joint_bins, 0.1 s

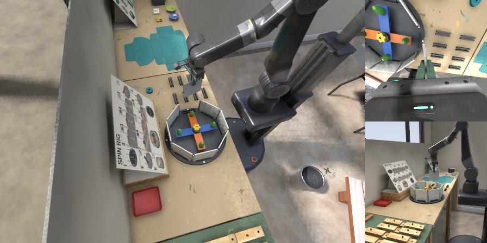R joints 11 21 97 0 62 -21, 441 -142 231, -1 0 -100, 17 -99 0, 4. Torso joints 522. Base. Camera 692 405 917, -17 -45 -88, -95 31 2

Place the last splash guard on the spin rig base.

123 130 126 127 129 144 1 128 128 128 128
